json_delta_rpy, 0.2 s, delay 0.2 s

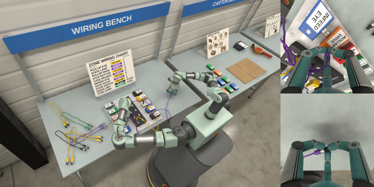R 479 -208 37, -1 0 -100, -54 -84 1, 11, tips 0 -15 131, 9 5 129, -12 9 131. L 456 352 68, 1 0 -100, 27 96 0, 8, tips 0 11 146, 10 -5 146, -12 -7 146. Base. Camera -163 764 1332, 48 -42 -77, -58 -81 9

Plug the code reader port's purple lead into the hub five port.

{"right": {"position": {"x": 1.2, "y": 0.1, "z": -0.1}, "grip": 0.00, "index": {"index_x": 0.9, "index_y": 1.1, "index_z": 1.4}, "middle": {"middle_x": -1.1, "middle_y": -0.2, "middle_z": 0.5}}, "left": {"grip": 0.00}}
